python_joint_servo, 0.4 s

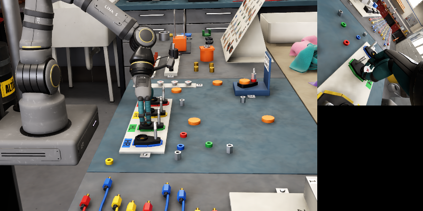R joints -85 7 -82 128 -36 58 114, 373 -83 35, 0 0 -100, 0 -100 0, 17, tips 13 23 105, 20 53 105, 5 53 104. Torso joints 471. Base. Camera 504 -1091 469, -9 93 -37, 100 8 -4
arm.servo_j([-1.476, 0.124, -1.439, 2.235, -0.626, 1.016, 1.982])
arm.gripper.move(0.017)
arm.move_thumb(0.013, 0.023, 0.105)
arm.move_index(0.020, 0.053, 0.105)
arm.move_middle(0.005, 0.053, 0.104)
torso.move(0.471)
base.move(0.000, 0.000, 0.000)

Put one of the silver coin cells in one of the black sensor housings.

arm.servo_j([-1.476, 0.125, -1.437, 2.238, -0.623, 1.013, 1.983])
arm.gripper.move(0.021)
arm.move_thumb(0.013, 0.022, 0.105)
arm.move_index(0.020, 0.055, 0.106)
arm.move_middle(0.005, 0.055, 0.104)
